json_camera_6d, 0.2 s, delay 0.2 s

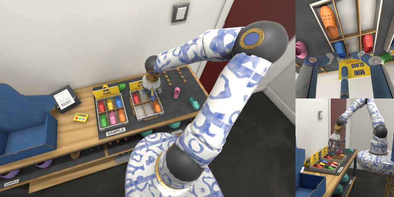R 12 -49 797, -5 32 95, -89 -45 10, 40, tips 0 -28 147, 24 14 147, -24 14 147. Base. Head -17 56. Camera 733, 0 -56 -83
{"arm": {"position": [0.012, -0.049, 0.797], "rotation": [-0.455, 0.837, -0.305, -0.889, -0.447, 0.100], "gripper": 0.040, "thumb": [0.000, -0.028, 0.147], "index": [0.024, 0.014, 0.147], "middle": [-0.024, 0.014, 0.147]}, "base": [0.000, 0.000, 0.000], "head": [-0.299, 0.978]}

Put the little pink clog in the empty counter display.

{"arm": {"position": [0.070, -0.062, 0.805], "rotation": [0.136, 0.960, -0.245, -0.990, 0.122, -0.075], "gripper": 0.040, "thumb": [0.000, -0.028, 0.147], "index": [0.024, 0.014, 0.147], "middle": [-0.024, 0.014, 0.146]}, "base": [0.000, 0.000, 0.000], "head": [-0.299, 0.978]}
